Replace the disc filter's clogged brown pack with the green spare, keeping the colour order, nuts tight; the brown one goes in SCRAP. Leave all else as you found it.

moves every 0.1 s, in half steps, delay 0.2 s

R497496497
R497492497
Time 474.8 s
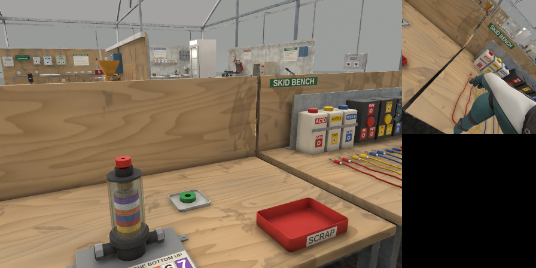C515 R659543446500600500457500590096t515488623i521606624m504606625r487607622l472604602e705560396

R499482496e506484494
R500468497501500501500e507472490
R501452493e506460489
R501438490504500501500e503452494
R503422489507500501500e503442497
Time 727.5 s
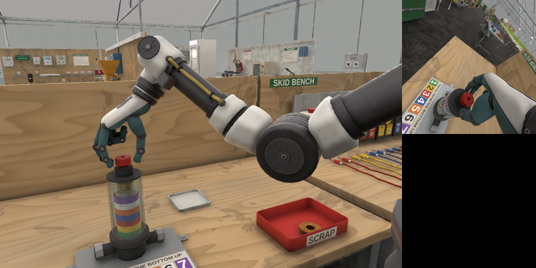C515 R457550393500600501413501451039t515519624i524574625m506573625r490540566l479539560e534529361

R501494496500440500500t500503500i500495500m500495500
R501496496500472500500t500503500
R504496496500508500500t500503500i500500499
R504496499500540500500t500503501i500501500
R506498497500566500500t500499500i500499500
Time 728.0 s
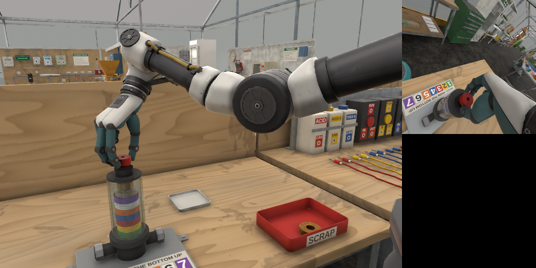C515 R456549393500600500439500421029t515524624i524568625m506567625r490540566l479539560e528517365

R503498497500584500500t501506498i499494499m500495498r500500499l500500499
R501498496500598500500t501513496i499491498m500492497r500500497l500500497
R501498496500610500500t502517495i499490497m499490496l501500497
R501496496500612500500t502520495i498489497m499489496r500500497
R500496497500614500500t502522493i498488496m499487495r500500497l501500497
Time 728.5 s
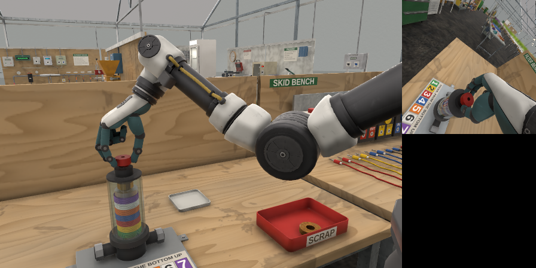C515 R457550393500600500403500476026t515526623i524567625m507567625r490540564l479539558e536533359

R500496497501614499500t502523492i498487496m500486495
R501496499501616499500t502522493i498488497m500488496r500500497l500500498
R500496497501616499500t502520494i498489497r499500497l500500498
R500496497501614499500t502518494i499490497m499489496l500500498
R500496497501610499500t501515496i499492498m499491497r500501498l500501498
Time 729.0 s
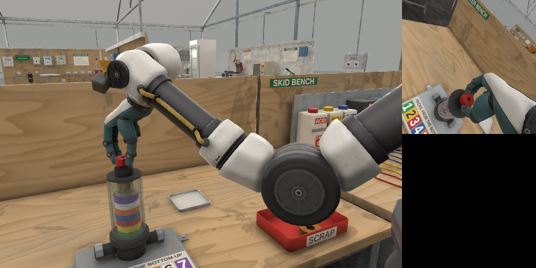C515 R457550393499600499439500579025t515527624i524566625m506567625r490540559l479539554e531539336

R500496497501608499500t501514496i499493498m500492497
R500496497501602499500t501511498i499495499m500493498r500501499l500501499
R500496497500592500500t501506499i499497500m500496499
R501496496500572500500t501502500i500499500m500498500
R501496496500546500500t501499500i500501500m500501500l500499501
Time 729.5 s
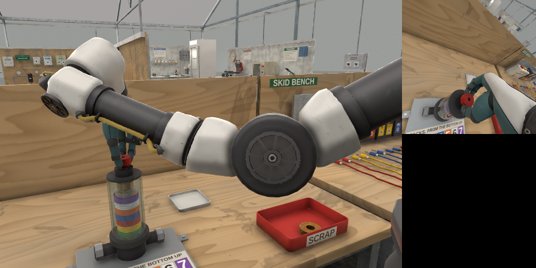C515 R456550393500600500528500596026t514526624i524566625m506567625r490541557l479540552e519523335

R501496496500508500500t501497500i500503500m500503500r500500501
R501498496500474500500t500495499i500505499m499504499
R503498497500442500500t500494500i500507500m500506499r500499504l500500503
R503496497500416500500r500499504l501500503
R504496499500400500500r500499503l501499503
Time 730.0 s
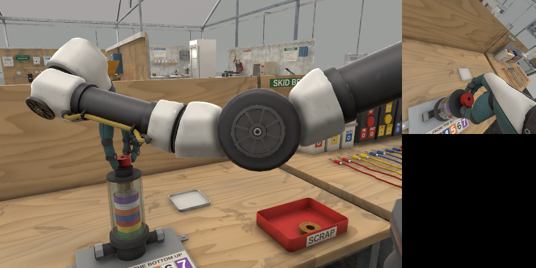C515 R456550392500600500526500596036t514521624i524572625m506573625r490540559l478539553e519524334

R504496499500394500500r500500502l501499503
R503496500501390501500r500500502l500500502
R501496499501386501500r500500502l500500502
R501496499500384500500r500500502
R501496499500384500500r500500502l500500502
